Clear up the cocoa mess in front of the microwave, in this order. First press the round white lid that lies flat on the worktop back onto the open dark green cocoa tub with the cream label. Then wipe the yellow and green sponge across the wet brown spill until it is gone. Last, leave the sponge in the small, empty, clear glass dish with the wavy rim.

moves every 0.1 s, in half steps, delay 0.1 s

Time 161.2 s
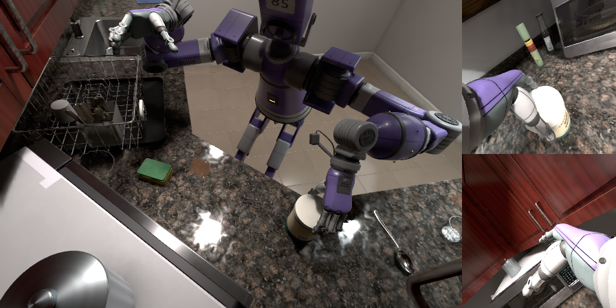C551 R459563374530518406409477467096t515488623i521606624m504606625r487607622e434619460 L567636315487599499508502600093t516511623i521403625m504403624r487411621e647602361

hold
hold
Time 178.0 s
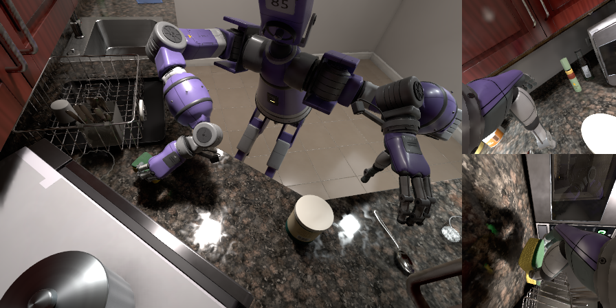C551 R451646351434564538450500413038t514516625i521571626m504569626r488561622e458581414 L590602309492591459499541591096t515521618i521386619m504384620r488384617e658602374

R404486506500490500500
R406490506500492500500
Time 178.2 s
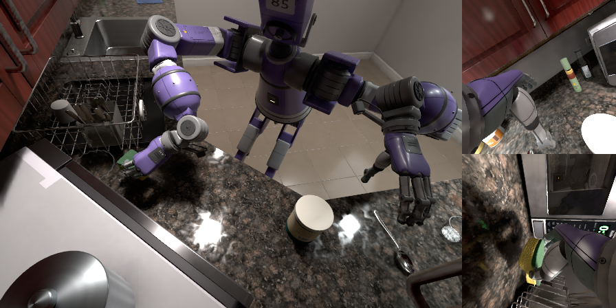C551 R441644351432564535455500411038t514517625i521571626m504569626r488561622e454580419 L590602309492591459499541591096t515521618i521386619m504384620r488384617e658602374

R406496506498494500500
R406498504498496500500
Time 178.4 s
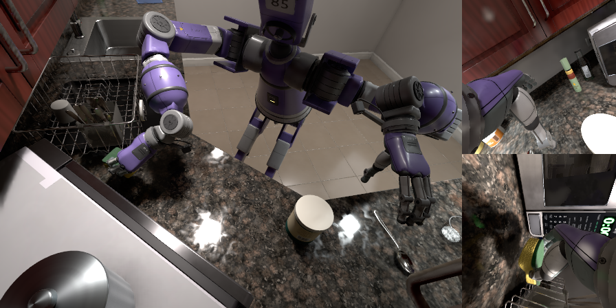C551 R428643352431564532458501409038t514517625i521571626m504569626r488561622e450580424 L590602309492591459499541591096t515521618i521386619m504384620r488384617e658602374

R418502505500496500500
R434502503
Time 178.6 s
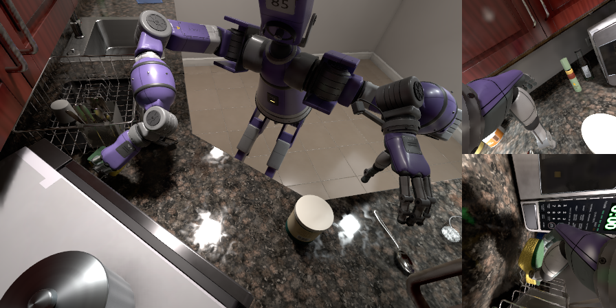C551 R417642352430565531460500408038t514517625i521571626m504569626r488561622e447582428 L590602309492591459499541591096t515521618i521386619m504384620r488384617e658602374

R454502503500498500500
R470502501
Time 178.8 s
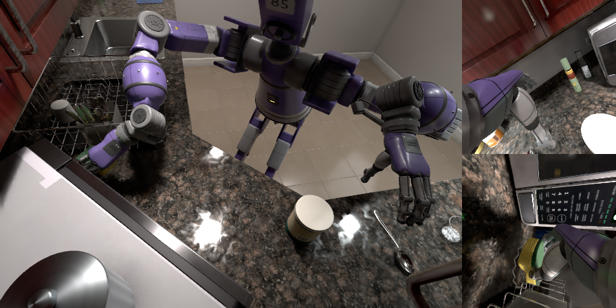C551 R410643353430564530461500408038t514517625i521571626m504569626r488561622e445583430 L590602309492591459499541591096t515521618i521386619m504384620r488384617e658602374

R486502501
hold
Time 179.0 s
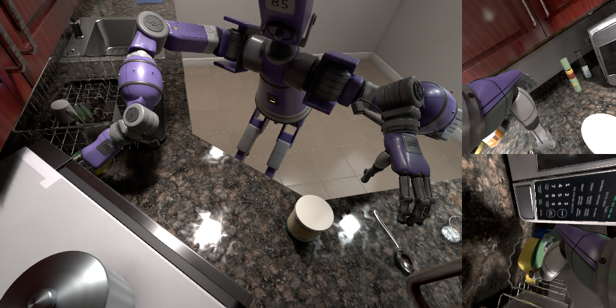C551 R406643353430565530461501408038t514517625i521571626m504569626r488561622e444583431 L590602309492591459499541591096t515521618i521386619m504384620r488384617e658602374

R502500500498498502500
hold
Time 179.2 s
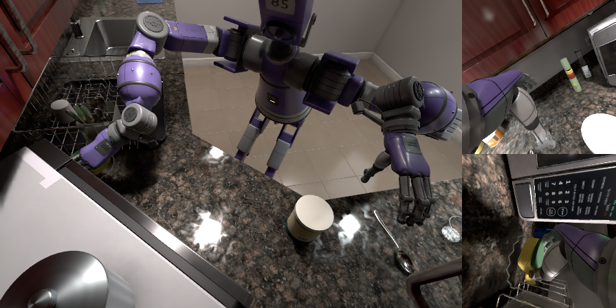C551 R406643353430565530461501408038t514517625i521571626m504569626r488561622e444584431 L590602309492591459499541591096t515521618i521386619m504384620r488384617e658602374

R500500500500500500500
hold
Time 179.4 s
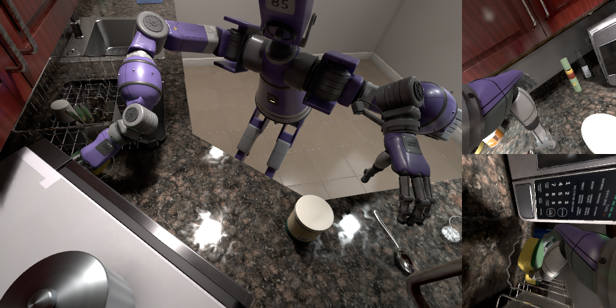C551 R406643353429564529462499407038t514517625i521571626m504569626r488561622e444584432 L590602309492591459499541591096t515521618i521386619m504384620r488384617e658602374

hold
R500512500
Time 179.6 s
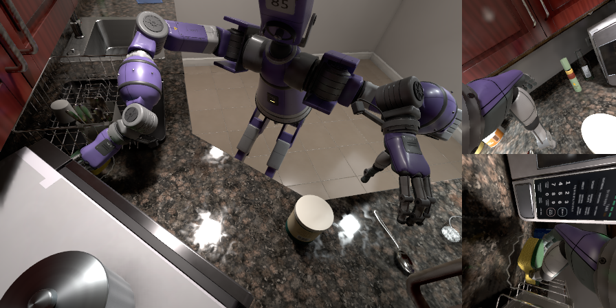C551 R406643353429564529462500408038t514517625i521571626m504569626r488561622e444584431 L590602309492591459499541591096t515521618i521386619m504384620r488384617e658602374

R500524500
R500534500
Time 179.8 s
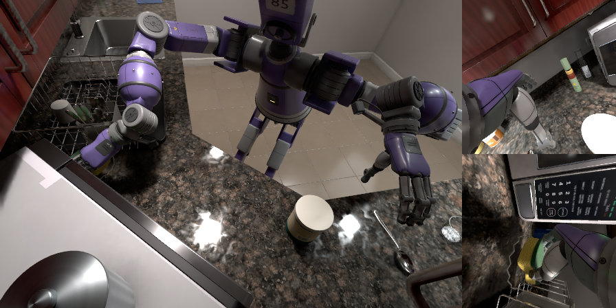C551 R406644353429564529462500408038t514517625i521571626m504569626r488561622e444584431 L590602309492591459499541591096t515521618i521386619m504384620r488384617e658602374

R500536500
R500530500
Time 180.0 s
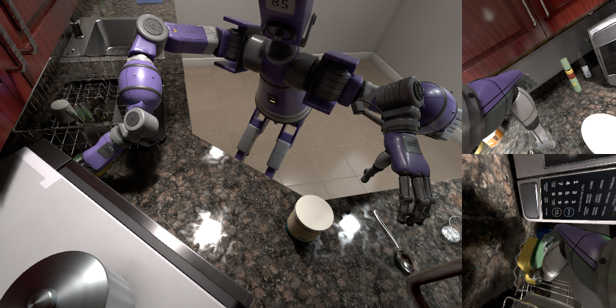C551 R406647353429564529462500408038t514517625i521571626m504569626r488561622e444586430 L590602309492591459499541591096t515521618i521386619m504384620r488384617e658602374

R500518500
R500510500
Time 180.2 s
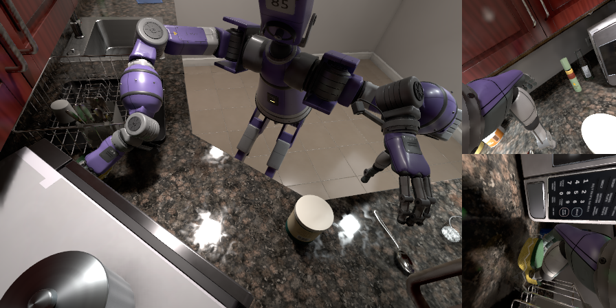C551 R406651353429564529462500408038t514517625i521571626m504569626r488561622e444588430 L590602309492591459499541591096t515521618i521386619m504384620r488384617e658602374

hold
hold
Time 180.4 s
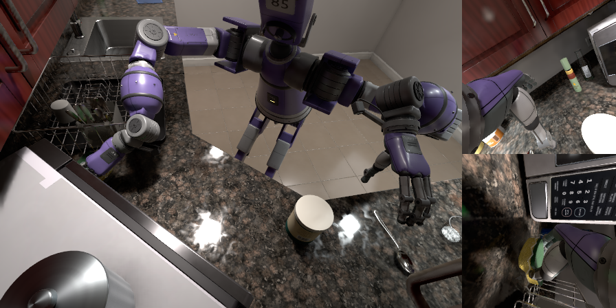C551 R406652353429564529462500408038t514517625i521571626m504569626r488561622e444588429 L590602309492591459499541591096t515521618i521386619m504384620r488384617e658602374

hold
Rt501507500i500497500m500498499r500502500
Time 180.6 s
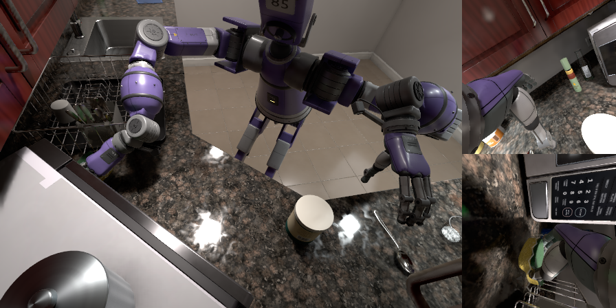C551 R406652353429564529462500408038t514517625i521571626m504569626r488561622e444588429 L590602309492591459499541591096t515521618i521386619m504384620r488384617e658602374

Rt501502500i500503500m500504499r499510501
R500498500t501497499i500509499m500510499r499518500
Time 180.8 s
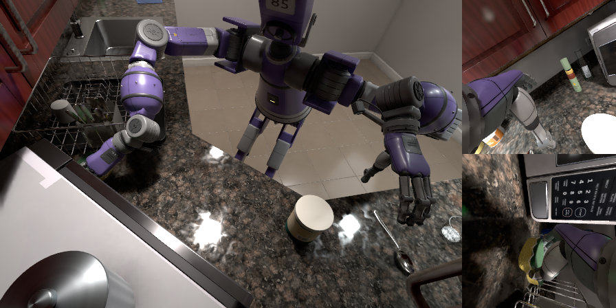C551 R406652353429564529462500408038t514517625i521571626m504569626r488561622e444588429 L590602309492591459499541591096t515521618i521386619m504384620r488384617e658602374

Rt500496499i500509499m500511499r500514500
Rt500497499i499507499m500508499r500512499
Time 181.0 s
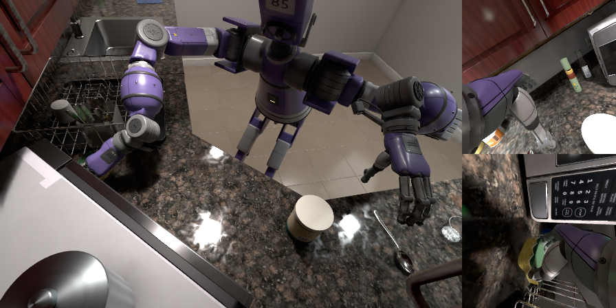C551 R406652353429564529462500408046t515514625i521576626m504575626r487570622e444588429 L590602309492591459499541591096t515521618i521386619m504384620r488384617e658602374

Rm500505500
Ri500503500m500503500
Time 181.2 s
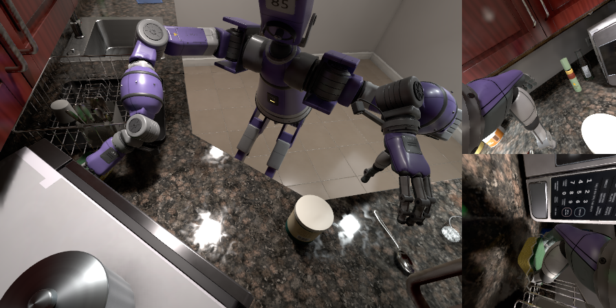C551 R406652353429564529462500408056t515510624i521581625m504582625r487578622e444588430 L590602309492591459499541591096t515521618i521386619m504384620r488384617e658602374

Rt500502500i500501500
Rt500496500i500506500m500506499r500506500
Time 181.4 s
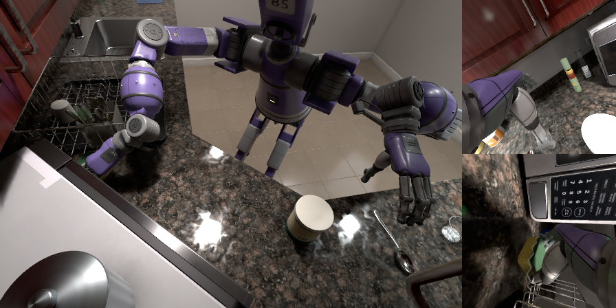C551 R406652353429564529462500408059t515510624i521583625m504584625r487582621e444588430 L590602309492591459499541591096t515521618i521386619m504384620r488384617e658602374

R500498500i500506500m500506499
R500496500t501495500i500506500m500503500r500505500
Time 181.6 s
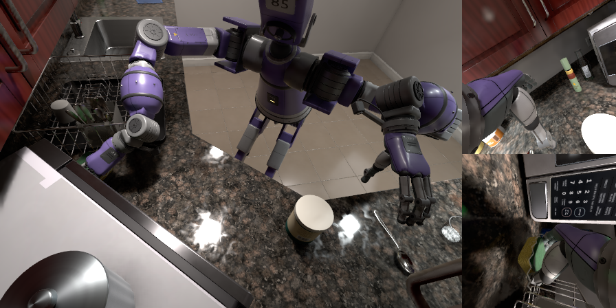C551 R406652353429564529462500408061t515509624i521585625m504586625r487583621e444588430 L590602309492591459499541591096t515521618i521386619m504384620r488384617e658602374

R500496500t500498500i501504500
R500496500m500498501
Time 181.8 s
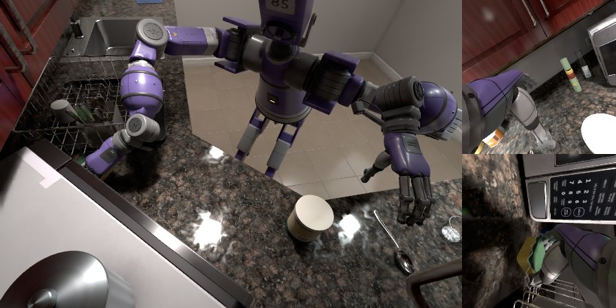C551 R406651353429564529462500408068t515506624i520589625m504590625r487587621e444588430 L590602309492591459499541591096t515521618i521386619m504384620r488384617e658602374

R500494500t500501500
R502486498
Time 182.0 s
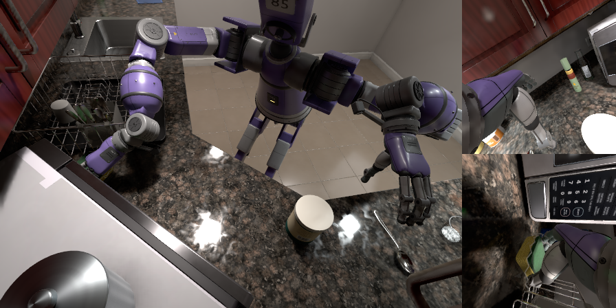C551 R406651353429564529462500408069t515505624i521590625m504589625r487588621e444588430 L590602309492591459499541591096t515521618i521386619m504384620r488384617e658602374

R508478497i500498500
R519466494t500500501r500501500
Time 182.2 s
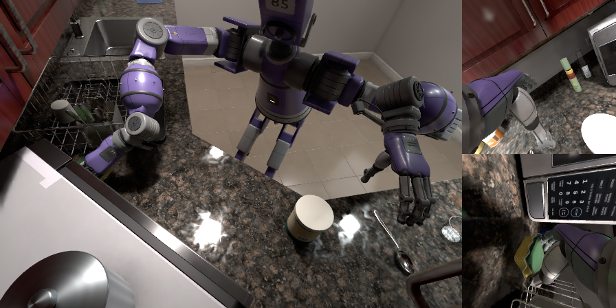C551 R406650353429564529462500408069t515505624i521591625m504588625r487588621e444587430 L590602309492591459499541591096t515521618i521386619m504384620r488384617e658602374

R533452492
R552448495t500498500i499500500m500502500r500502500
